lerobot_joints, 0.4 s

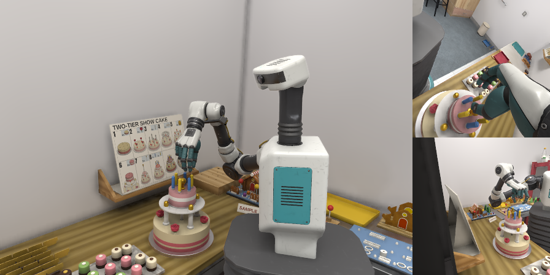R joints 47 47 135 113 -106 -8, 351 -191 311, 0 9 -100, 11 99 9, 40, tips 15 20 124, 24 74 125, 6 75 125, -10 40 66, -22 40 59. Torso joints 305. Base. Camera 69 837 691, 21 -95 -25, -97 -23 4
{"j1.pos": 47.1, "j2.pos": 46.9, "j3.pos": 135.0, "j4.pos": 113.3, "j5.pos": -106.2, "j6.pos": -7.6, "grip.pos": 41, "thumb_x.pos": 14.8, "thumb_y.pos": 20.0, "thumb_z.pos": 124.2, "index_x.pos": 24.0, "index_y.pos": 74.4, "index_z.pos": 125.4, "middle_x.pos": 6.2, "middle_y.pos": 74.7, "middle_z.pos": 125.3, "ring_x.pos": -9.7, "ring_y.pos": 40.4, "ring_z.pos": 65.7, "little_x.pos": -21.9, "little_y.pos": 39.6, "little_z.pos": 58.6, "t1.pos": 304.6, "forward.pos": 0.0, "left.pos": 0.0, "turn_left.pos": 0.0}

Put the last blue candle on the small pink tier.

{"j1.pos": 59.3, "j2.pos": 58.9, "j3.pos": 138.9, "j4.pos": 130.4, "j5.pos": -98.5, "j6.pos": 0.9, "grip.pos": 62, "thumb_x.pos": 14.8, "thumb_y.pos": 9.4, "thumb_z.pos": 124.0, "index_x.pos": 23.9, "index_y.pos": 83.9, "index_z.pos": 125.1, "middle_x.pos": 6.1, "middle_y.pos": 84.3, "middle_z.pos": 125.0, "ring_x.pos": -9.7, "ring_y.pos": 40.2, "ring_z.pos": 65.7, "little_x.pos": -21.3, "little_y.pos": 39.7, "little_z.pos": 59.1, "t1.pos": 304.7, "forward.pos": 0.1, "left.pos": 0.1, "turn_left.pos": 0.0}
